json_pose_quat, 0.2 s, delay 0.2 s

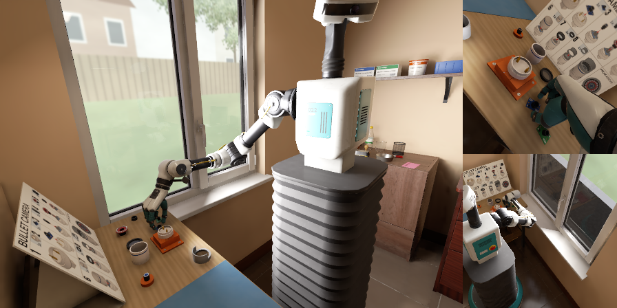R 458 -443 24, 1 -1 -100, 95 32 0, 19, tips 15 23 124, 15 70 125, 6 44 74, -10 40 66, -22 39 60. Base. Camera 742 326 520, -64 -72 -28, -74 68 -5
{"arm": {"position": [0.458, -0.443, 0.024], "rotation": [0.005, 0.585, 0.811, -0.001], "gripper": 0.019, "thumb": [0.015, 0.023, 0.124], "index": [0.015, 0.070, 0.125], "middle": [0.006, 0.044, 0.074], "ring": [-0.010, 0.040, 0.066], "little": [-0.022, 0.039, 0.060]}, "base": [0.000, 0.000, 0.000]}

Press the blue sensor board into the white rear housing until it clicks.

{"arm": {"position": [0.458, -0.443, 0.018], "rotation": [0.004, 0.585, 0.811, -0.001], "thumb": [0.014, 0.023, 0.124], "middle": [0.006, 0.044, 0.075], "ring": [-0.010, 0.040, 0.067], "little": [-0.021, 0.039, 0.060]}}
